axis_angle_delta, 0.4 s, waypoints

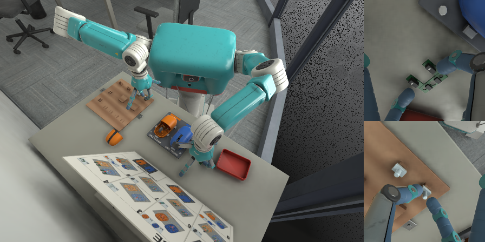R 364 -168 34, 0 -1 -100, 46 89 -1, 12, tips 0 -12 123, 94 0 111, 0 13 123, -97 0 108. L 596 109 6, -1 0 -100, -60 -80 0, 41, tips 0 27 111, 92 0 112, 0 -26 111, -89 0 114. Base. Camera 844 75 644, -53 -8 -84, -18 98 2

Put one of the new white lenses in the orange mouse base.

right position: 0.0 0.0 0.0; gripper: 1.2; thumb: 0.0 0.0 0.0; index: 0.2 0.0 -0.2; middle: 0.0 0.0 0.0; ring: 0.0 0.0 0.0
left position: 0.0 0.0 5.4; rotation: -0.58 -0.68 0.45 0.1; gripper: 4.3; thumb: 0.0 0.1 0.0; index: 0.4 0.0 -0.3; middle: 0.0 -0.1 0.0; ring: -0.6 0.0 -0.5
base: 0.0 0.0 0.0
